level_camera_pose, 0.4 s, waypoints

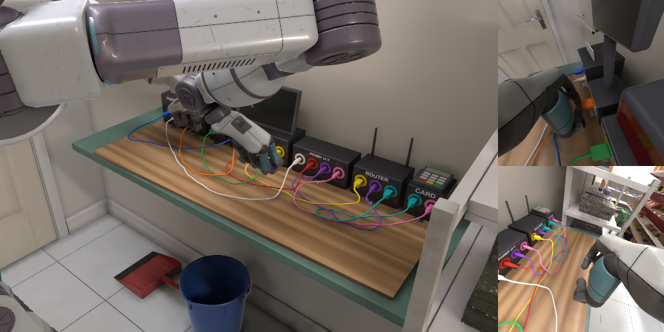R 27 580 969, 20 96 20, 74 -2 -67, 13, tips 24 35 133, 26 82 135, 9 54 93. L -201 678 1404, 17 94 29, 84 1 -54, 0, tips 22 -47 133, 27 -73 136, 9 -56 79. Base. Camera 730, 0 51 86, 100 0 0
R507645492520596520574498433013t500500500i500500500m500500500 L450670601517594529584501446000t500500500i500500500m500500500 B500500500

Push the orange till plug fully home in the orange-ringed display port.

R507645493520596519574498433013 L450670602517594528584501446000t505480489i504520488 B501500500
